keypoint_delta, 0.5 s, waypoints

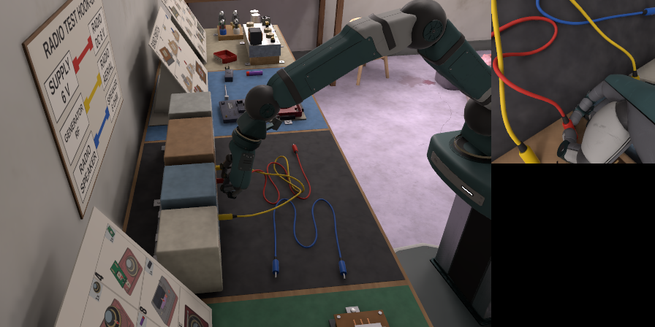R -75 610 808, -59 66 47, 8 62 -78, 2, tips 17 34 107, 19 56 109, 7 45 62. Base. Camera 655, -2 57 82, 100 3 0

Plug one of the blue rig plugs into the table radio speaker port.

R513482489498494508500507492t500495499i498510499m500500507 B500500500
